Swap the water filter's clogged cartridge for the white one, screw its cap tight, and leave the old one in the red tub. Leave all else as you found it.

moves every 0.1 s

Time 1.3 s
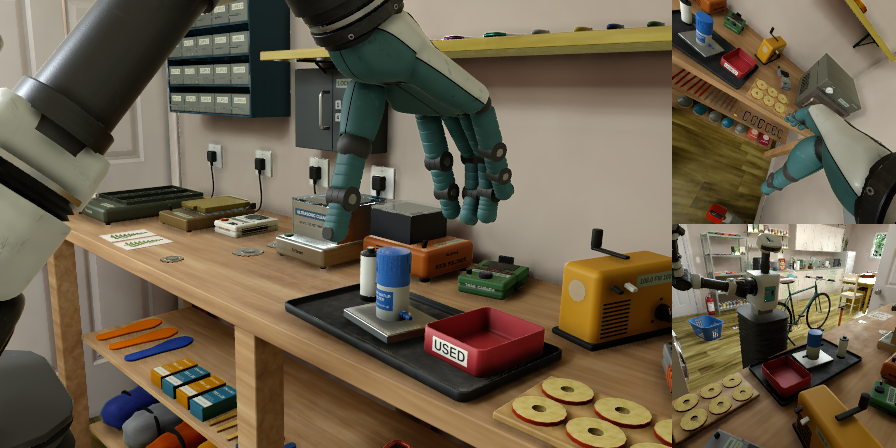C512 R514523356500600500580500560096t515488623i521606624m504606625r487607622l472604602e443532327

R499498501
hold
Ri501500500r500489501l500498501
Ri502500500m501500500r500458494l502476507
Rm502500500r502437467l506446496
Rm502500500r503449447l507439468
Ri501500500r502476456l505461455
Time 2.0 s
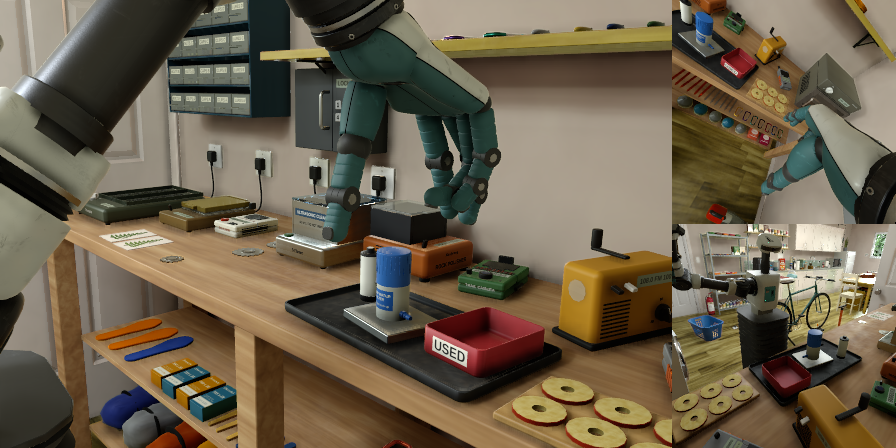C512 R514523356500600500580500560096t515488623i523606624m506606625r489543591l477550598e443532327

Rr501496479l501489465
Rl500501483
Rr500500498
Rr500501496l501500497 B503503504
B511511514
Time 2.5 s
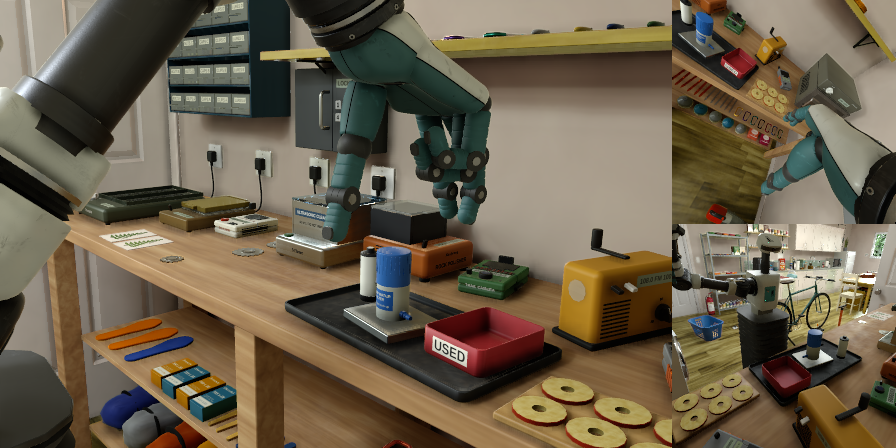C512 R515523357500600500580500560096t515488623i524605624m506606625r490540569l479539560e443532328

Rr500500498 B521521527
Rr500500499 B529531539
B536538548
B540542552
B540543554
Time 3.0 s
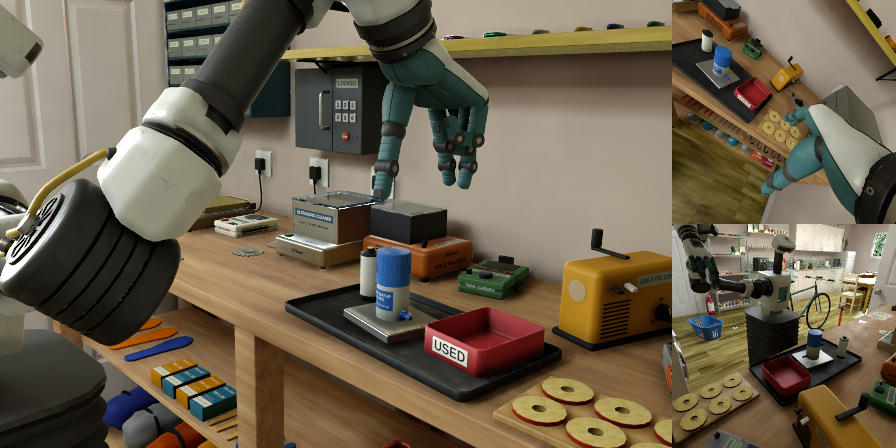C512 R525523404500600500570500571096t515488623i524605624m506606625r490540566l479539560e459532364

B537541551
B533535545
B526527535
B517517523
B507507510
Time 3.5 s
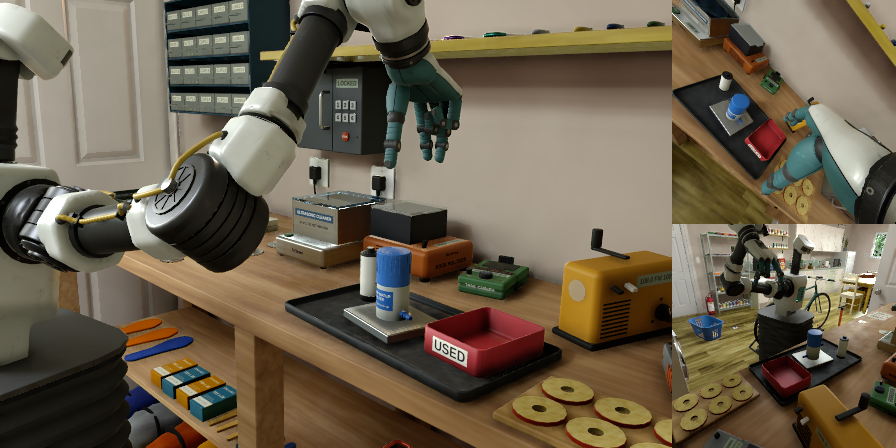C512 R529523453500600499559501581096t515488623i524605624m506606625r490540566l479539560e470533403

hold
hold
hold
hold
hold
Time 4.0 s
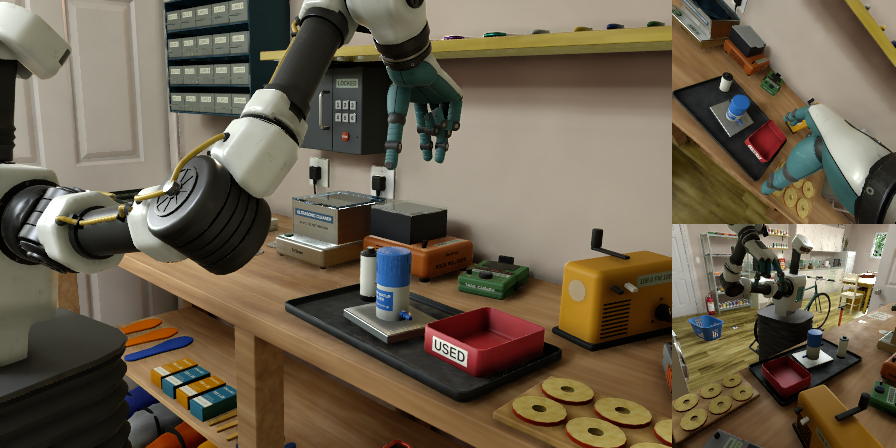C512 R529523452500600500558500581096t515488623i524605624m506606625r490540566l479539560e470532403

hold
hold
hold
R504499505501503499500
R511499512502506497500
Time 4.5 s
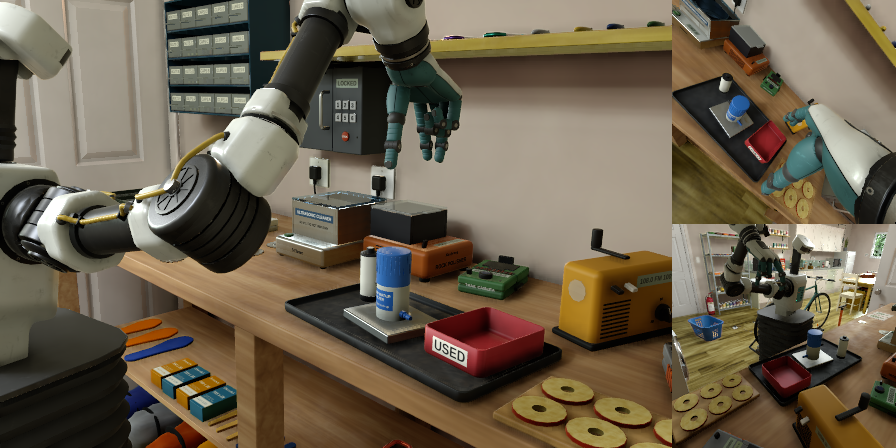C512 R530523453500600500559500580096t515488623i524605624m506606625r490540566l479539560e470532403

R522500522505511495500
R531501530507514492500
R539502538510516489500
R542502543512516487500
R541501547514513486500
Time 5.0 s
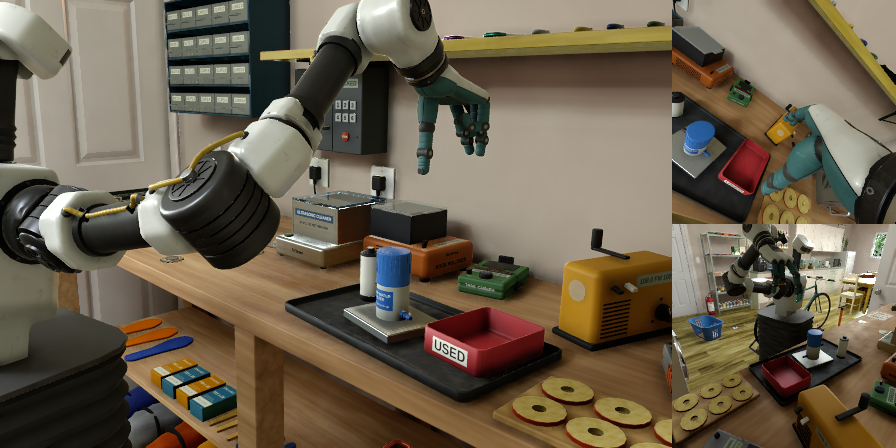C512 R547525469515598512575481563096t515488623i524605624m506606625r490540566l479539560e472532407

R537501550515509485500
R529502553516505484500
R521505557516500484500
R511508560516495486500
R501511560516491488500
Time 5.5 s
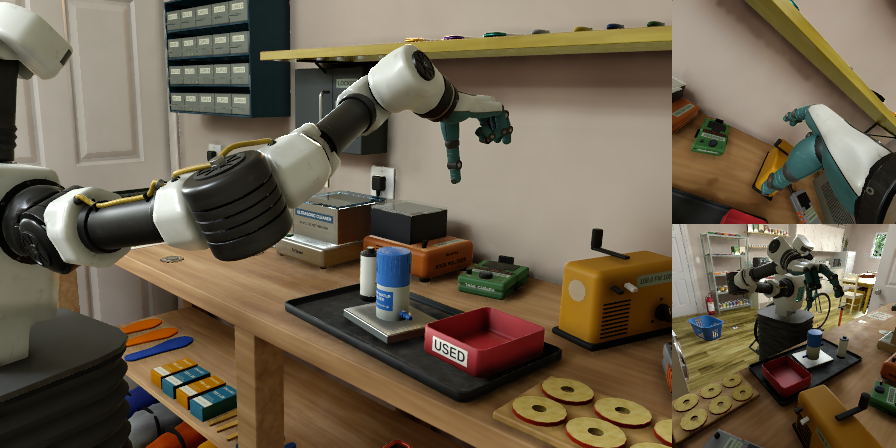C512 R561528496539586534570448550096t515488623i524605624m506606625r490540566l479539560e476531411

R490513555515487492500
R484515547512486495500
R484511533509489497500
R487508521506492498500
R492503510
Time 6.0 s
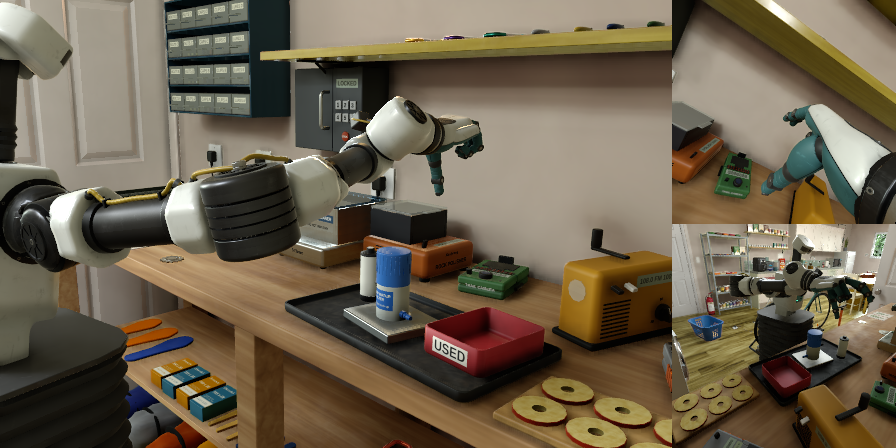C512 R556534518537574556555434551096t515488623i524605624m506606625r490540566l479539560e479534414

hold
hold
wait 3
R498497500
R497496500
hold
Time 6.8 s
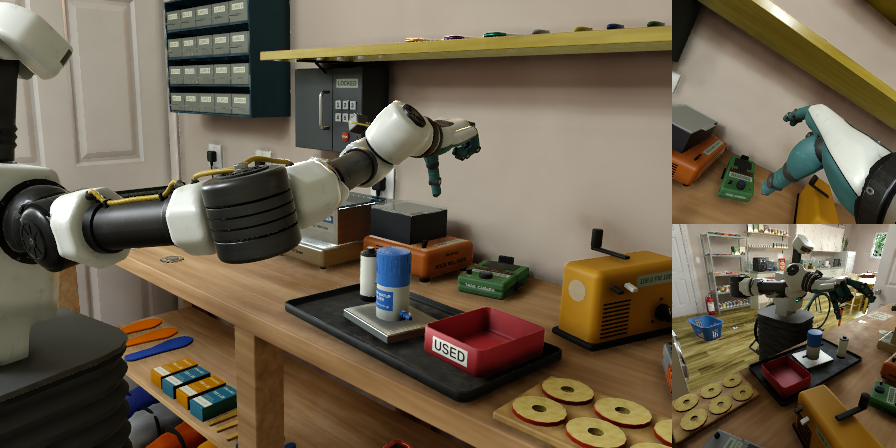C512 R556534519537573557554433551096t515488623i524605624m506606625r490540566l479539560e479534415

hold
hold
R499498501
R499496501501499499500
R500491501502499497500
R501485501503499495500
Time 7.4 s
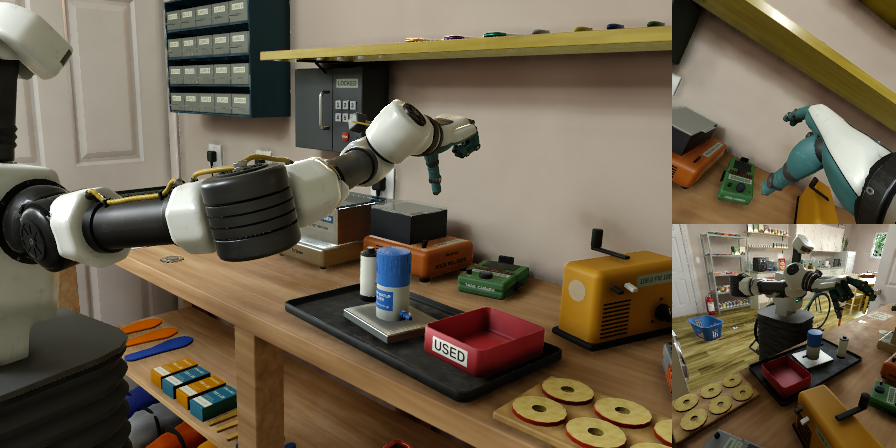C512 R556533519537572558553432550096t515488623i524605624m506606625r490540566l479539560e479534415

R501480501504498493500
R499476502505496492500
R497472503506495490500
R494470504506493489500
R489471506504490488500
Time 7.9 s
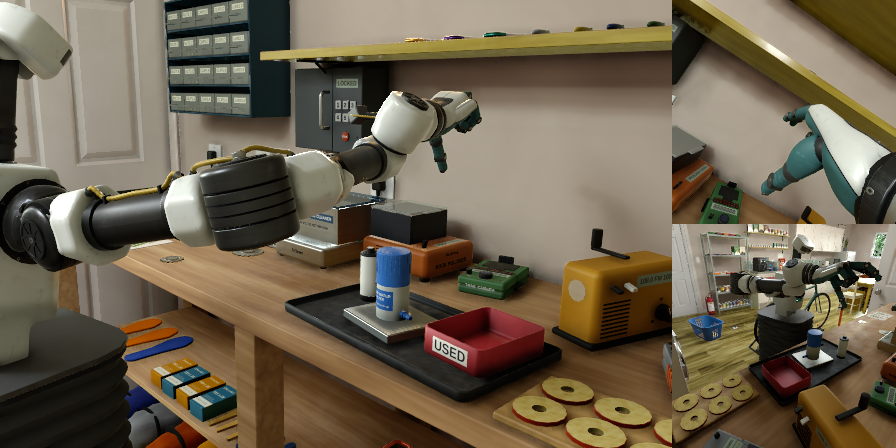C512 R556521521543561567538421548096t515488623i524605624m506606625r490540566l479539560e478531415

R485474507502487488500
R480479508500485488500
R475486508497484489500
R473499507492482492500
R472506505488482494500
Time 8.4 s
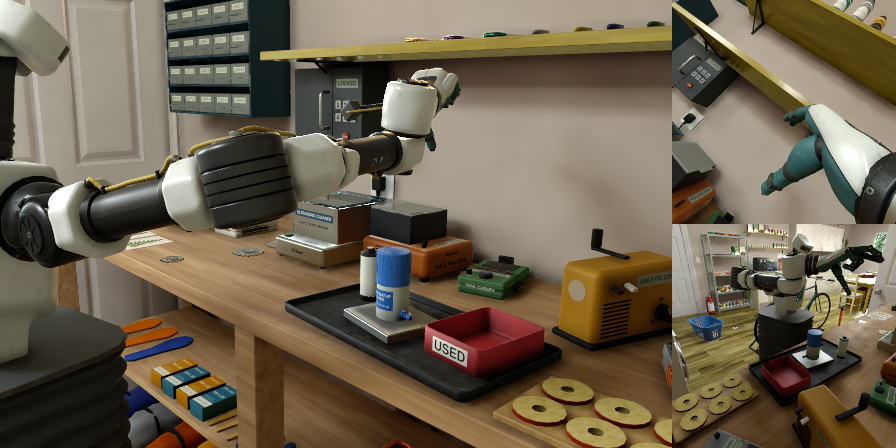C512 R546513525535556575509418556096t515488623i524605624m506606625r490540566l479539560e478525417

R471516502484482496500
R472524497480483498500
R476530491477485501500
R480534485474487503500
R483536480473490505500
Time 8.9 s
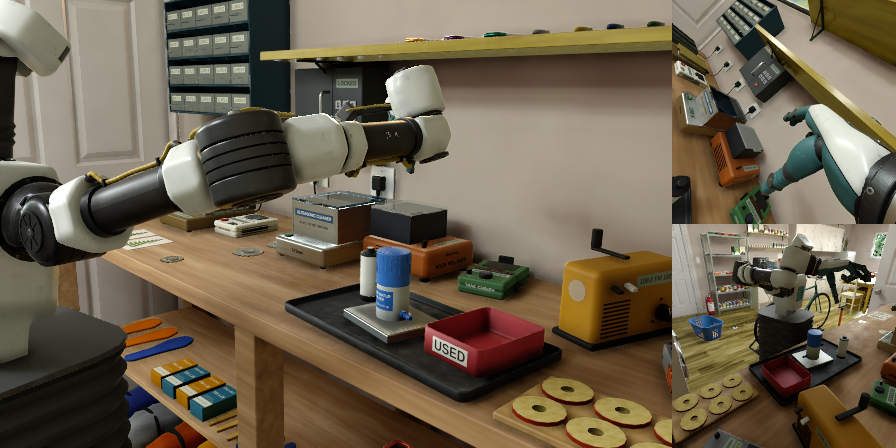C512 R534527522517579559489442581096t515488623i524605624m506606625r490540566l479539560e477520419

R487535476473494506500
R490532472473497506500
R493528471474499506500
R494523471477500506500
R496518474480502505500
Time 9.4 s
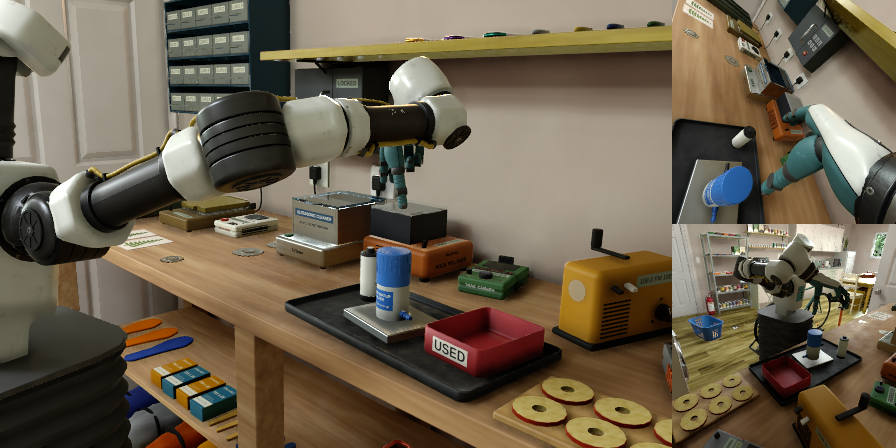C512 R529544507505598519489482598096t515488623i524605624m506606625r490540566l479539560e477516422

R497513478484502504500
R497508483488502503500
R498504488492501502500
R498501494
hold
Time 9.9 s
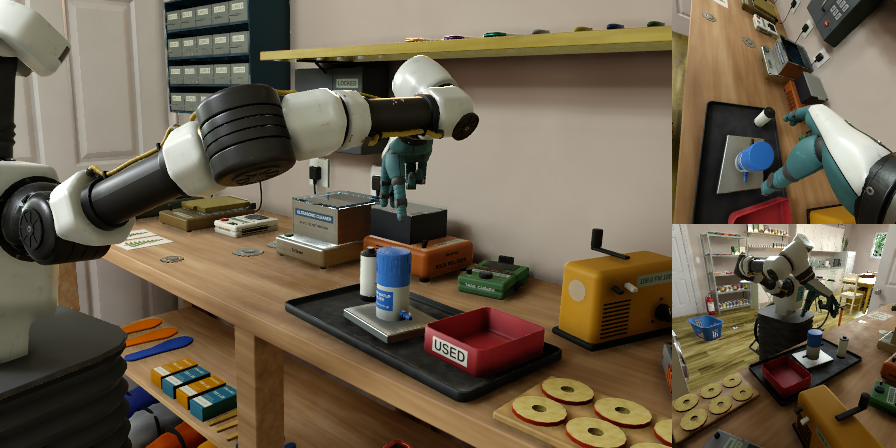C512 R529549498500600500492500600096t515488623i524605624m506606625r490540566l479539560e476514423

hold
R498499500499501500500t500501500i500499500m500499500
R498502500498504500500t500512501i500492501m500488500
R498508500497508500500i500492501
R499515501496514499500t500507501i500493501m500490500
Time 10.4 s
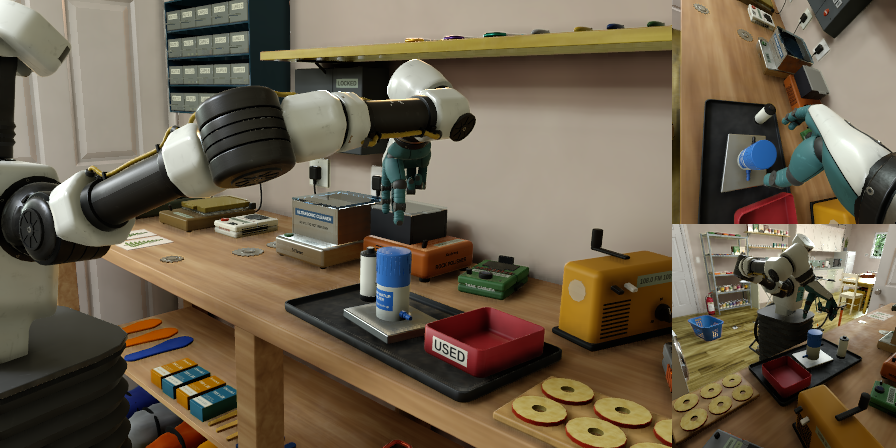C512 R528552498499600497500503600083t515499624i524598625m506596625r490540566l479539560e476515422

R499521501494518500500t500504500i500495500
R499518501494516500500t500504500i500498500l500500499
R498513500496512500500t500516501i500493501m500493500r500500498l500500498
R498506500498506500500t500506501i500497501m500497500r500500499l500500499
R498501500499503500500t500497500i500499500m500501500
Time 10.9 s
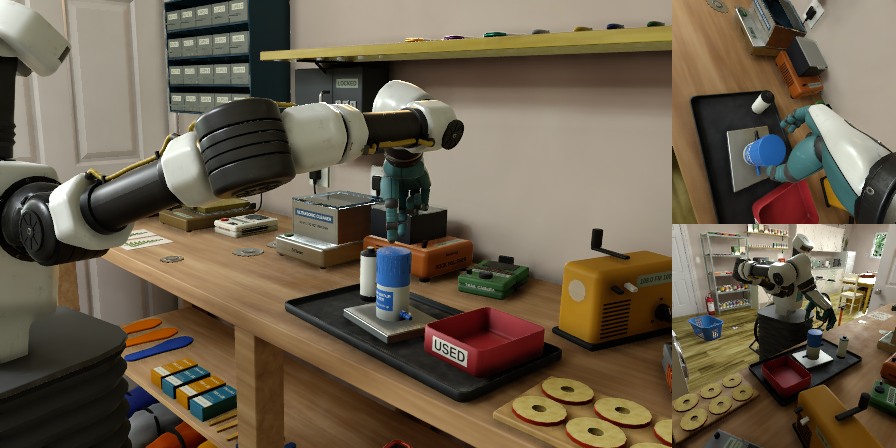C512 R528560498498599490520510597066t515509625i524591626m506590625r490540565l479539559e477517420

Ri500502499r500500501l500500501
hold
hold
R499504499500502500500t500503500i500496500m500495500
R499511499500505500500i500495500
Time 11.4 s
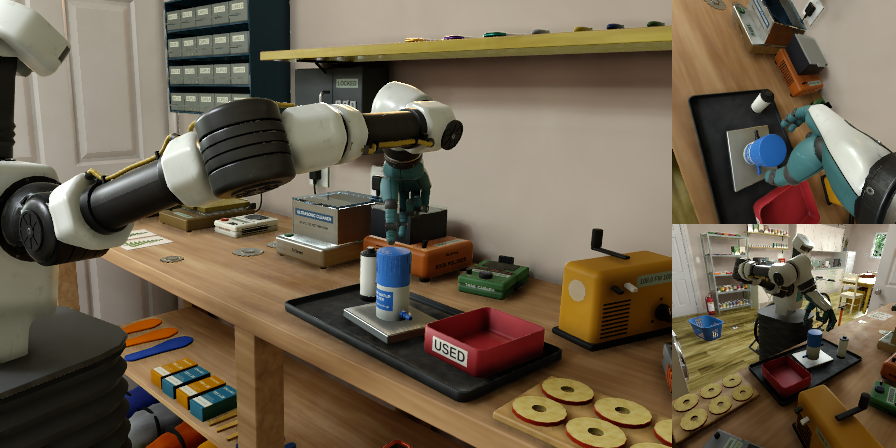C512 R529561498497599490523511597073t515503625i524591625m506590625r490540566l479539560e477517420

R499519498500508500500
R499522498500510500500t500503500
R499520499500509500500t501515499i500493500m500493499r500501498l500500498
R499514500500507499500t500503500i500497500m500497500r500500499l501500500
R498508500500504499500t501515499i499490500m500490499r500500498l500500499
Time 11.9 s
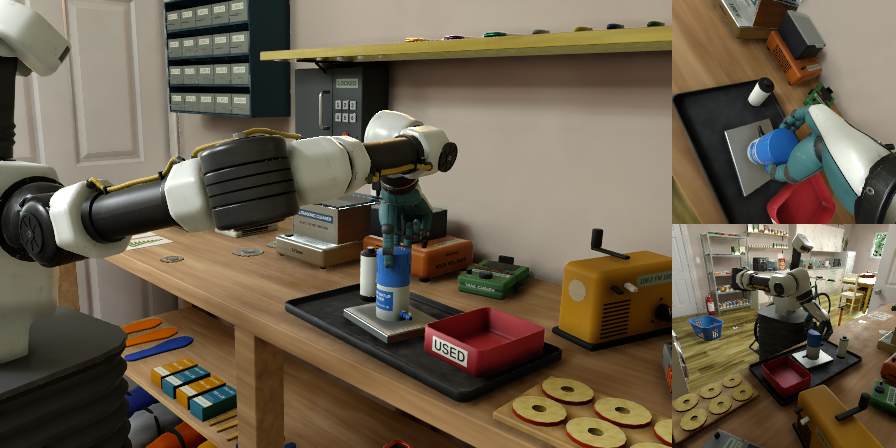C512 R529571498496599490536511593058t515511625i524584625m506584625r490540565l479539559e478526417

R498503500500502500500t499497500i500495500m500495500r500500501l500500501
Ri500495500m500495500
R499499500t501510499i500495500m500496500r500500501
Rt502529495i499487498m500488497r500500498l501500498
Rt503543488i498480496m500481494r500500497
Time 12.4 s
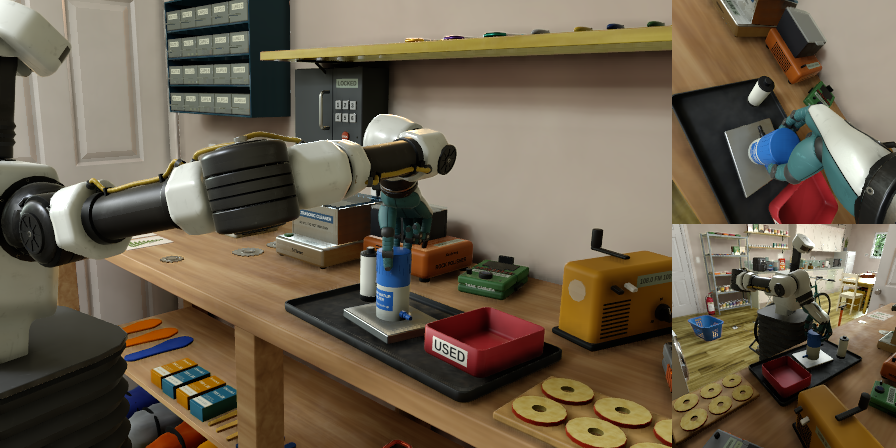C512 R529572498496599490537511592051t515513624i524579625m506579625r490540565l479539558e478527417

Rt503542487i498479495m500480494l501500497
R498500500500498500500t503543487i498477495m500478494r500500497l501500497
R498502500500493500500t503542487r500500497
R498503500500487500500t502538489i498480496m500481495l500500498
R498503500499481500500t500532492i499484497m500485496r500500497l500500498
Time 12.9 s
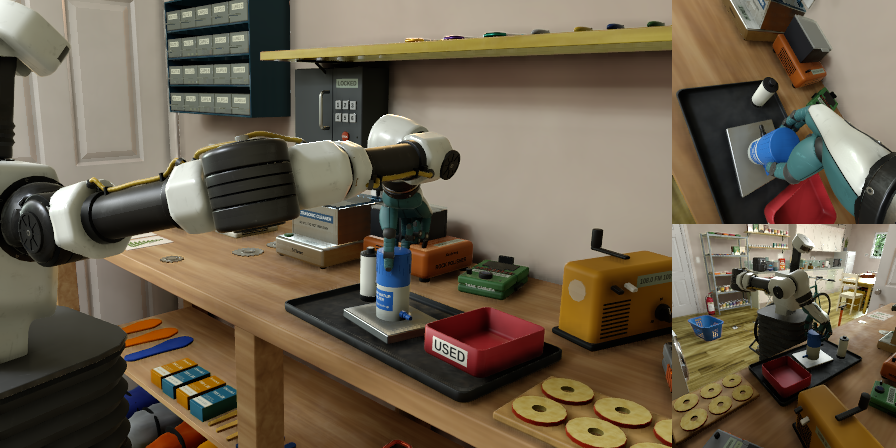C512 R529572498497600490527510596050t519514625i523579625m506578625r490540560l479539555e479527417

R497503500499476500500t497526494i500487498m500488497l500500498
R496503500500471500500t494522496i500489499m501490498r500501497l500501498
R496501499500464500500t492520497i500490499m501492499l500501498
R496500499500458501500i500489499m501491499
R497498499499454501500t495525495i500486498m501488497r499501499l500501499
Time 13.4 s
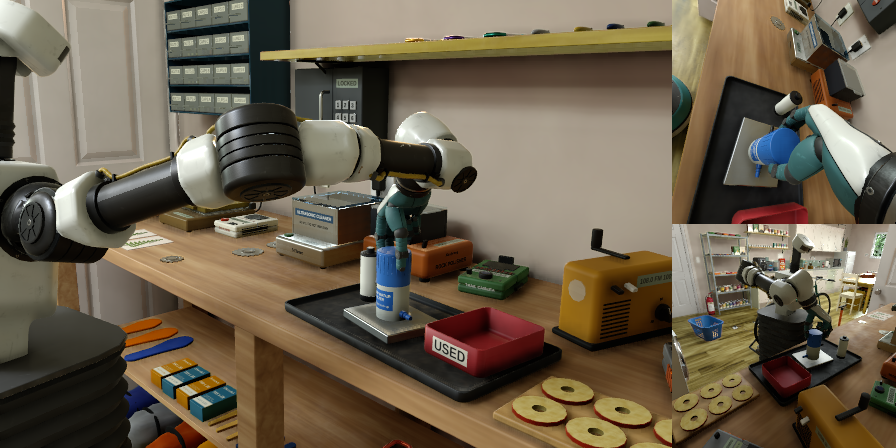C512 R528572498503599490470510595051t514513624i524579625m506580625r490541557l479540552e480519426

R498498499500450500500t500530493i499485497m500485496
R498498499500447500500t502532492i499484497m500483495r499501499l500501499
R498498499500444500500t502533492i498484497r500501499
R498498499500441500500t503532493r500502499
R498498499500441500500t503530493m499483496
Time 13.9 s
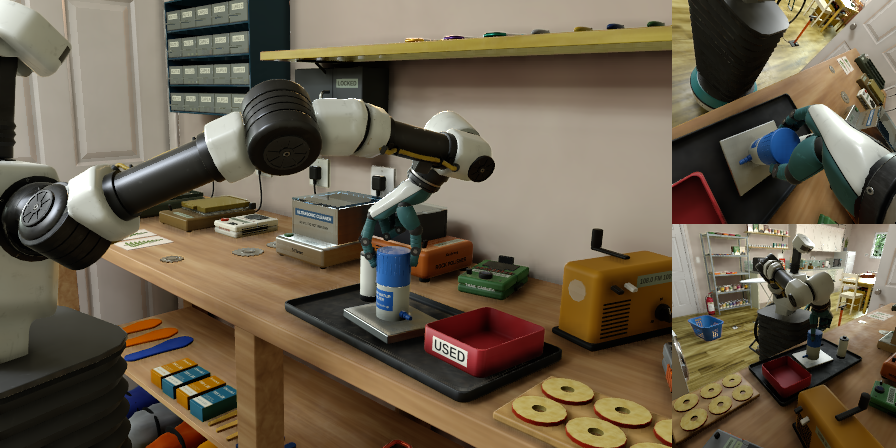C512 R528572498510599497406510532050t513514624i524579625m507580625r490543556l478542551e484513450

R498498499500440500500t503529494i498485498m499484496
R498498499500440499500t502527495i498486498m500485497
R498498499500439499500t502525495i498487498m500486497
R499498499499440500500m500487497
R499498499499440500500
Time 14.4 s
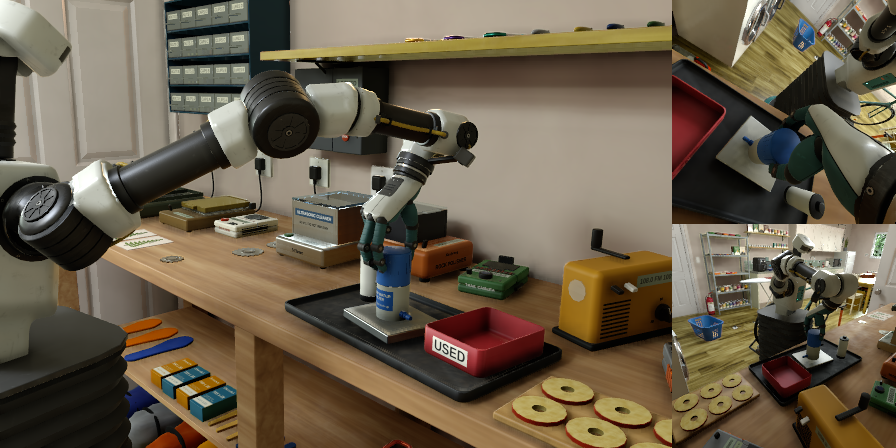C512 R529572497508599507425510435051t514513624i524579625m506579625r490543556l478542551e482510465

R499498499499440500500t502526495m500486497
R499498499500440499500t502528495i499485498
R500498499500441499500
R500498499500441500500
R500498500500441500500
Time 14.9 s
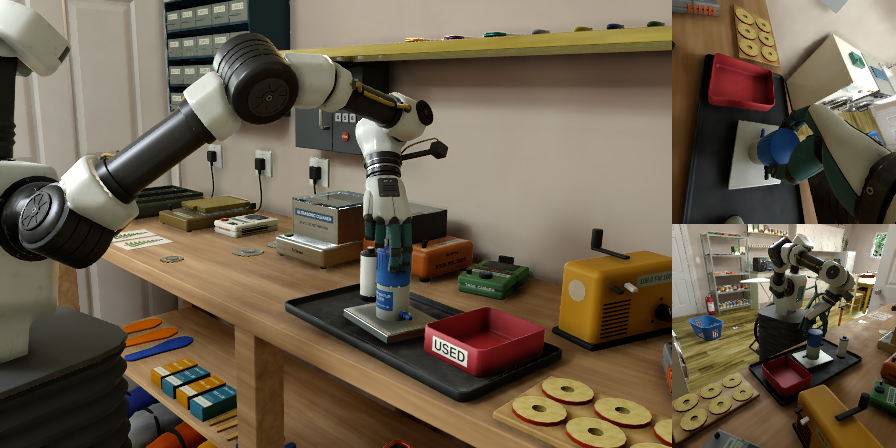C512 R529571497498599510518511402051t515513625i524578625m506579625r490543556l478542551e475498462

R500498500500441500500
R500498500500441500500
R499498501500441500500t501530494i498487498
R499498501500441500500t501531493
R499498501500441500500i498486497m500486496
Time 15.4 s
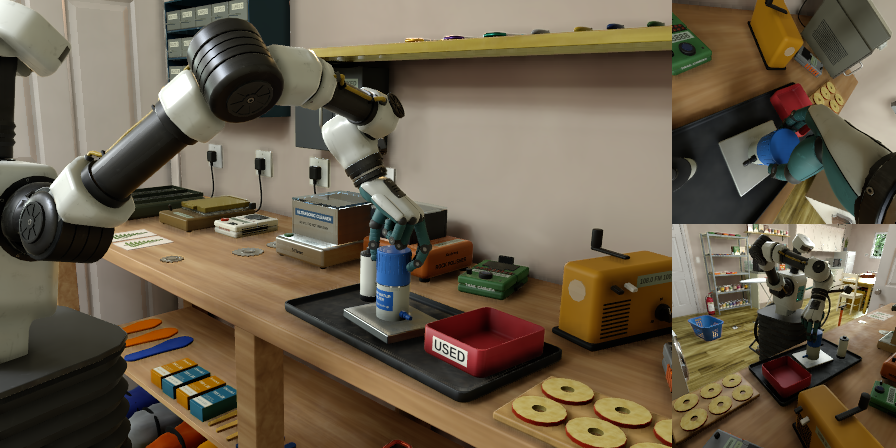C512 R529571498490599504593511466051t515513625i524578625m506579625r490543556l478542551e471496441

R498498501500444500500
R498498501500448500500
R498498500500453500500t501530494i499485498
R498498500500459500500
R498498500500469500500t500518497i499491499m500491498
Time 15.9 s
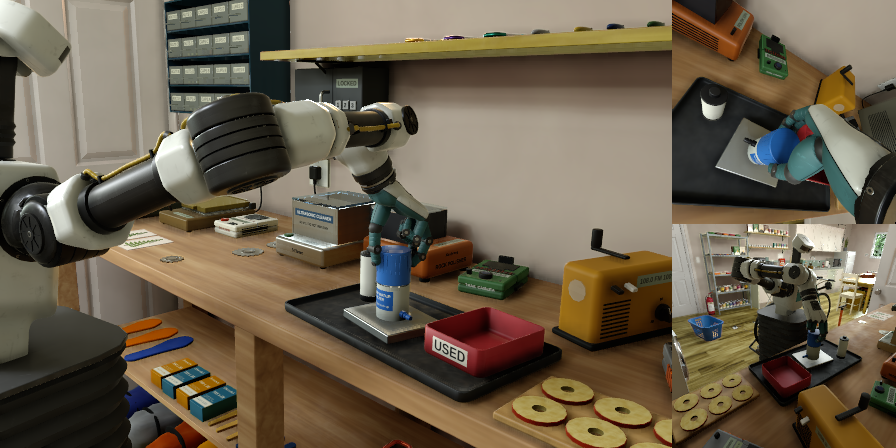C512 R529571498491599495589510545051t515513625i524579625m506579625r490543556l478542551e475516419

R499498500500482500500t500503500i499498500m500498500
Rt500498500i499502500m500502500
Rt499497500i500504500m500504500
Rt499494500i500507500m500507500r500499501l500499501
Rr500499502
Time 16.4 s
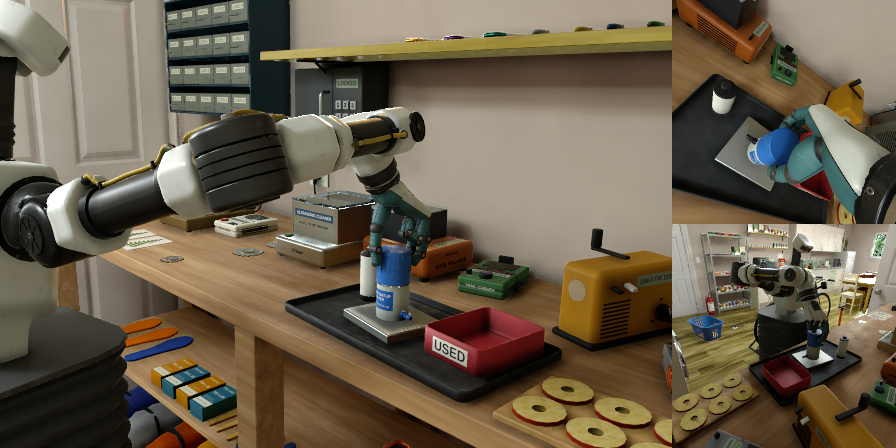C512 R529571498491599494583510554062t515508625i524585625m506585625r490543556l478541551e476521417

Rt500498500i500503500m501502500r500498506l500499504
Rt500497500i500504500m501504500r500499504
R498498500500510500500t500497500i500504500m500505500r500499506l501499506
R498498500500524500500i500504500m500504500r500499505
R498498500500537500500m500502500l501499504
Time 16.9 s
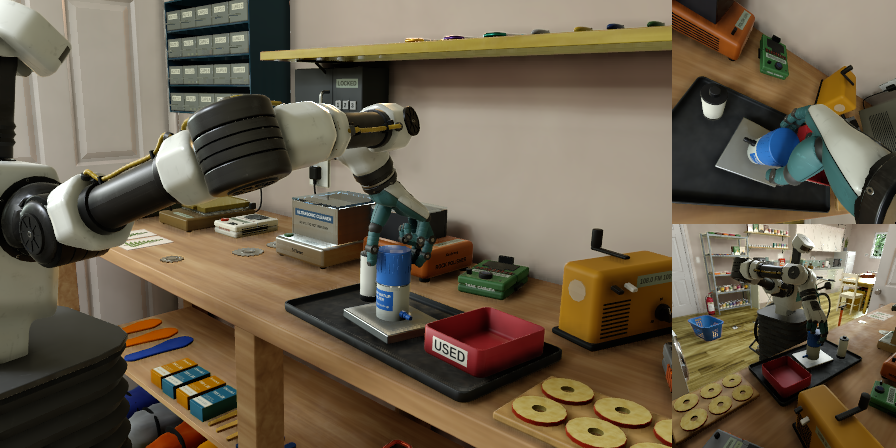C512 R529571498490599496593511535072t515504625i524590626m506590625r490540564l479539558e475516419

R498498499500544500500
R499498499500550500500r500500501
R499498499500555500500
R499498499500560500500
R498498499500562499500
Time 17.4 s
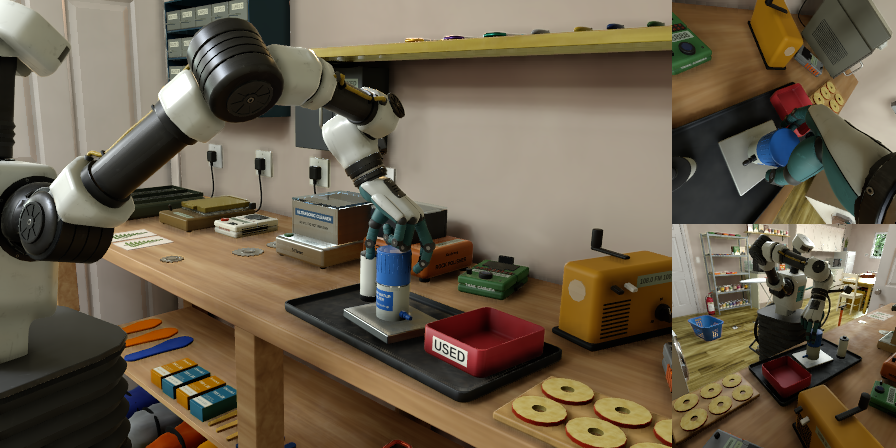C512 R529571497491599506584511446072t515503625i524591626m506591625r490540566l479539559e471496441

R497498499500562499500
R497498499500561500500
R497498499500562500500
R498498499500561500500
R497498499500562500500
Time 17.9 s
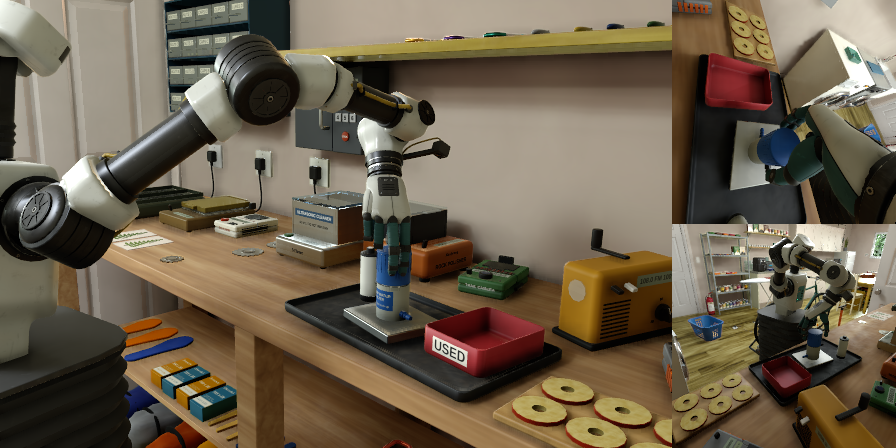C512 R529571498501599510492510401072t515503625i524591626m506591625r490540566l479539559e475498463

R497499500500562500500
R497499500500561500500
R497499500500560500500
R497498500500561499500
R498498500500562499500
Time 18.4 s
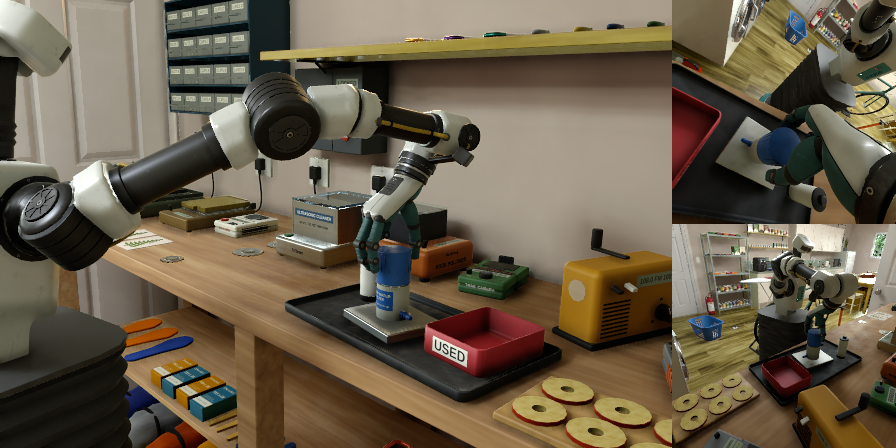C512 R528571498510599504409511460072t515503625i524591626m506591625r490540566l479539559e482510465

R498498500500561500500
R498498500501562500500
R498498501501561500500
R498498501500561499500
R498499501500558499500
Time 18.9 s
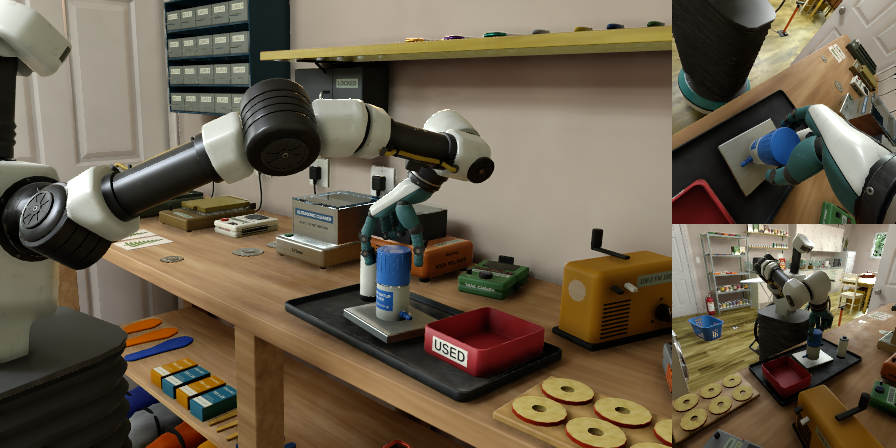C512 R529571498508599493421511560072t515503625i524591626m506591625r490540566l479539559e483513447

R498498501501555499500
R499498501501551500500
R499498501500548500500
R499498501500545500500
R499498501500543500500
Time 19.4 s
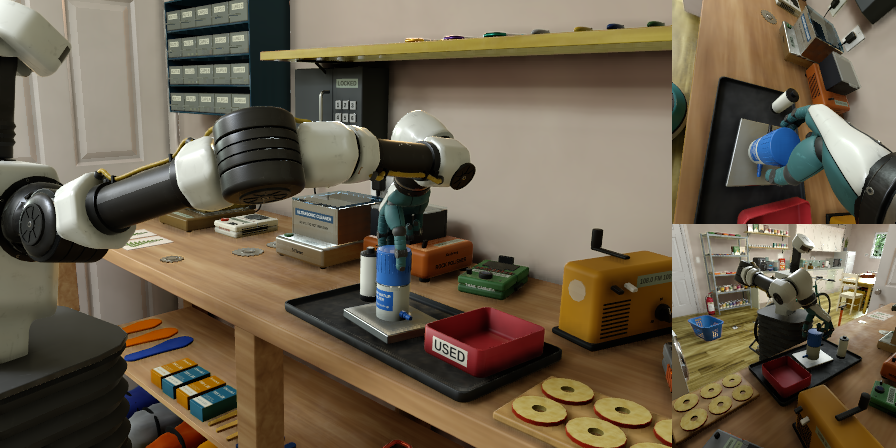C512 R529571498501599489493511599072t515503625i524591626m506591625r490540566l479539559e480520424

R499498500500540500500
R499498500500536500500t500502500i500497500m500496500
R499498500500525499500t500511500i500489500m500488500
R499498500500513499500i500489500m500488500
Rt500510500i500490500m500495500
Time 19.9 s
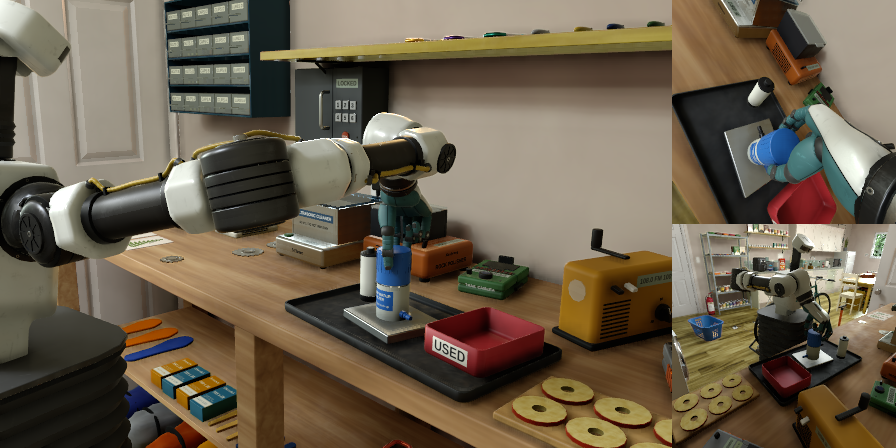C512 R529571498496599490537510592054t515511625i524581626m506580625r490540566l479539559e478527417

R498498499500498500500t500497500m500496500
R498498499500487500500t501511499i500495500m500494499r500500499
R498498499500475501500t502528495i499487498m500486496r500500497l500500498
R497498499500465500500t503542488i498479495m499480493l501500497
R497498500500460500500t503539489r500500497
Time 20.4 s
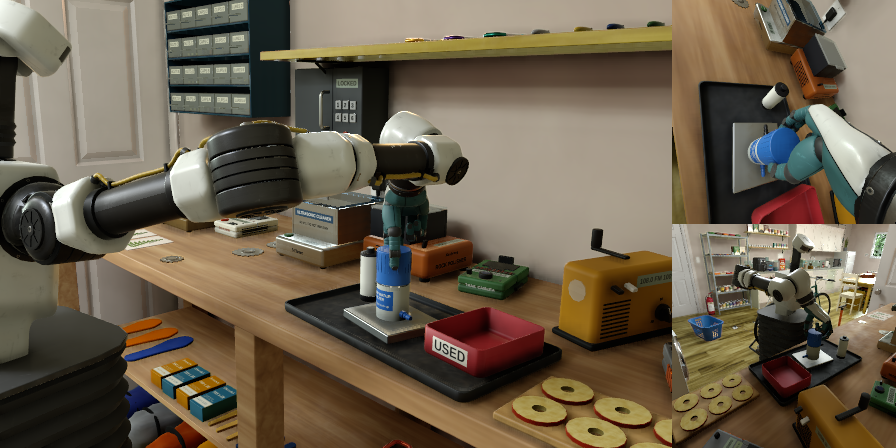C512 R529571498500599490501510599050t516514624i524579625m505578625r490540563l479539557e479523420

R497497499500457500500t502538489i498478495m500479494r500500497l501501497
R497497499500453500500t502534491i498480496m501481495
R497497499500451500500t501527494i499484498m501484497r500500497l500500498
R497497499500448500500t500520497i499488499m500488498r500500497l500500498
R497498498500445499500t500514498i499491499m500490498l500500498
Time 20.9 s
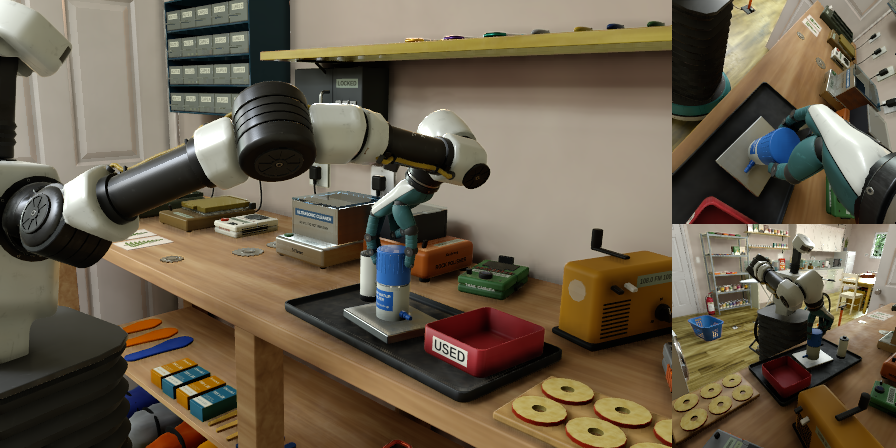C512 R529571498507599493427510567051t515513625i524579626m506579626r490540559l479540553e482514439

R497498498500442499500t499509499i499493499m500493499r500501497l500501498
R498498498500440500500t499506499i499495499m501494499
R498498498500439500500t499509499i499493499m501493498l500501499
R499498498500438500500t500515498i499490499m500490498r499502500
R499497498500438499500t501525496i499486498m500486497
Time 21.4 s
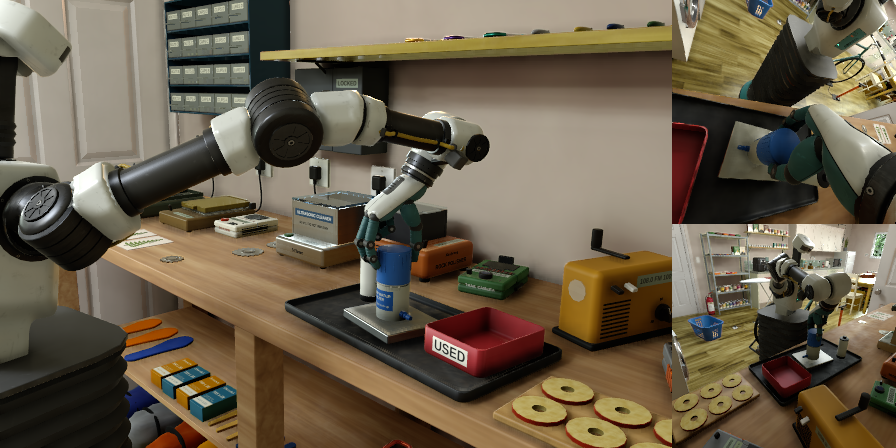C512 R528571498509599504405510470051t515512624i524579625m506578625r490542557l478541552e484512462

R499497498500438499500t501531494i498483498m500484496r500501500
R500497498500438499500t501530494i498484497r500501499l500501500
R500497499499438499500t500528494m500485496
R500497499500438499500t500525496i498486498m500487497l500501499
R501497499500438499500t500523496i498488498m500488497
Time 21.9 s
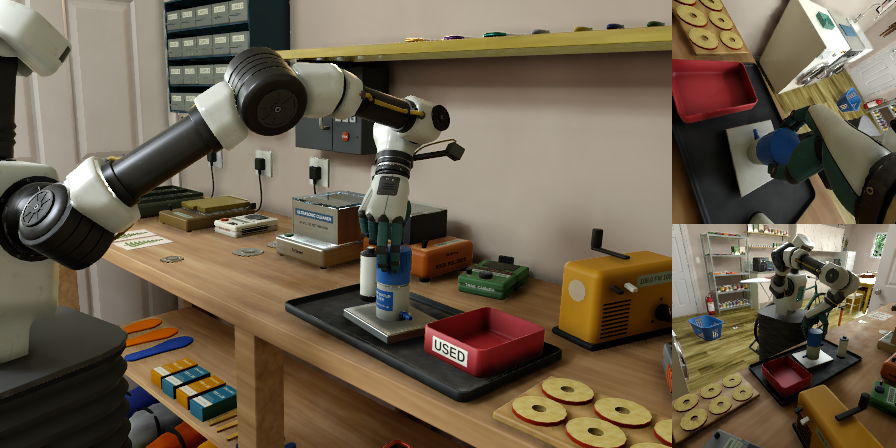C512 R528571497501599510481510402051t515512624i524578625m506578625r490543556l478542551e477502466

R501497500501438499500t500521497i498489499
R500497500501437499500t500519498i499490499m500490498
R500497501501437499500t500517498
R500498501501437499500t499517498m500491498
R499498502501438500500
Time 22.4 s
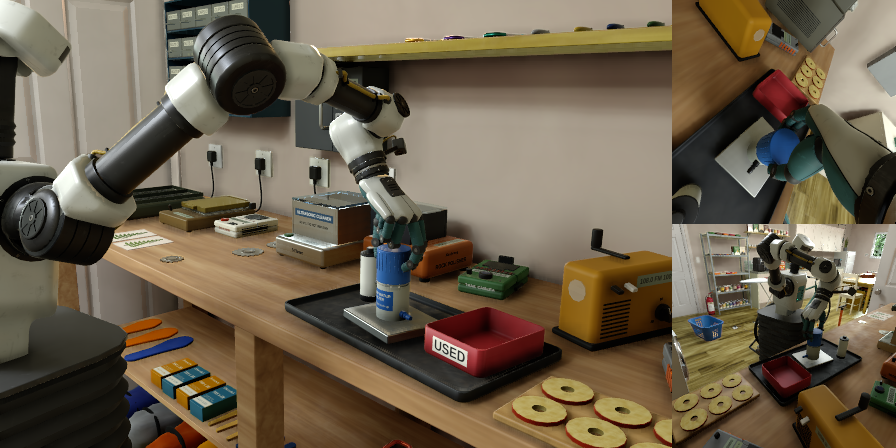C512 R529571497491599506577511437051t515512625i524578626m506578625r490543556l478542551e471494449

R499498502501438500500t499518498m500490498
R498498502500440500500
R498498502501445499500
R497498502501449500500
R497498501501456500500
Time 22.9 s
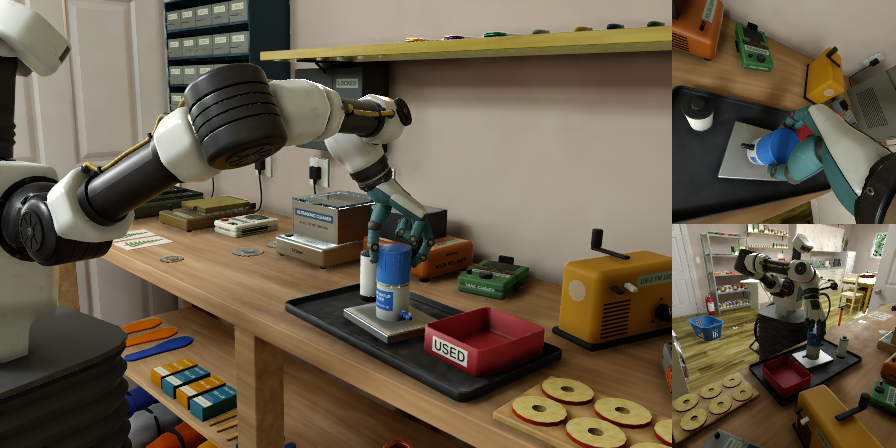C512 R529571498490599497596511527051t515512625i524579626m506578626r490543556l478542551e474509423

R497498501501463500500t499515498i499492499m500492498
R497498501501475500500t500506500i499497500m500497500
R497498501500488500500t500499500i500501500m500501500
R498498500500496500500t500497500i500503500m500503500
R498498500t500495500i500504500m500504500
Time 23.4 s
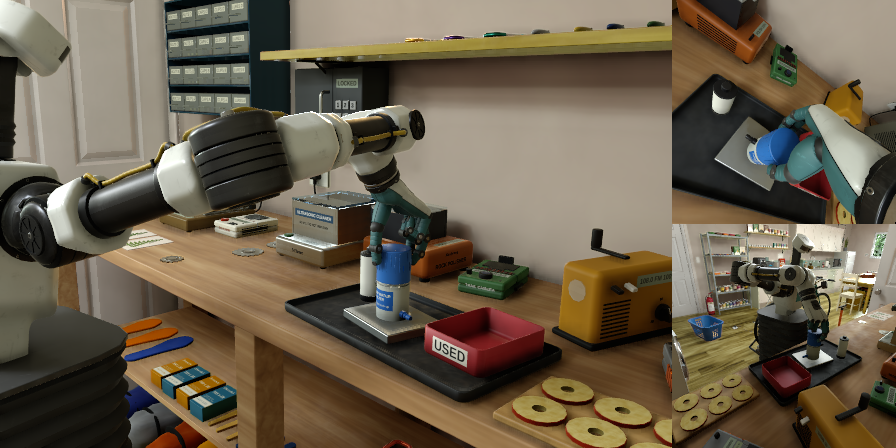C512 R529570498492599494583510554056t516510625i524581626m506581626r490543556l478542551e476520417

Rt499495500i500506500m500507500r500500503l500499501
Rt499498500i500504500r500498506l501497503
Rm501503500r500499504l500499504
R499498500500506500500t500496500i499505500m501505500r500498506l500499503
R499498500500519500500l500500502
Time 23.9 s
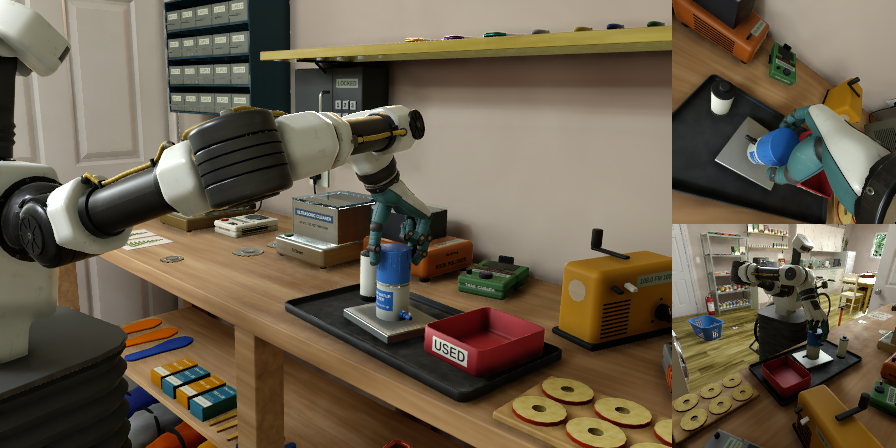C512 R529571498491599495586511549068t515505625i524588626m507589626r490541563l478540555e476520417

R499498500500532500500r500498503l501498503
R498498500500541500500r500500502l501498503
R498498499500547500500l501499503
R499498499500554500500r500500501
R499498499500559500500
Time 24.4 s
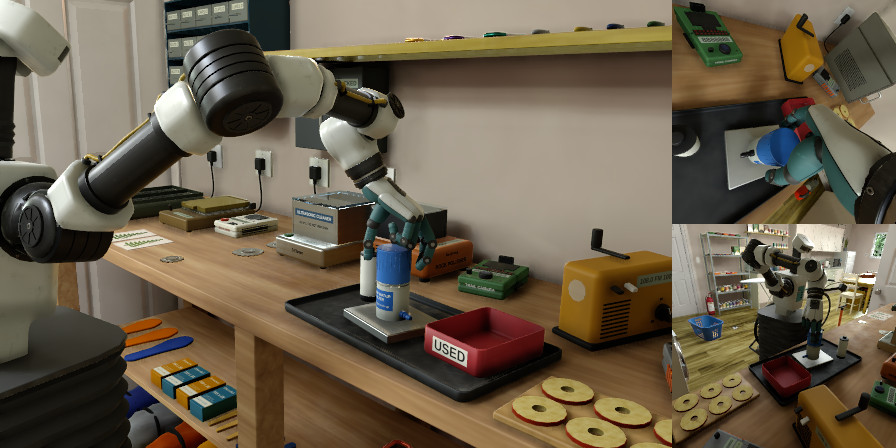C512 R529571498489599503596511473073t515503625i523590626m507591626r490540566l479538558e472500433

R498498499500561499500l500501501
R498498499500562499500
R498498499500562500500
R498498499500562500500
R497498499500562500500
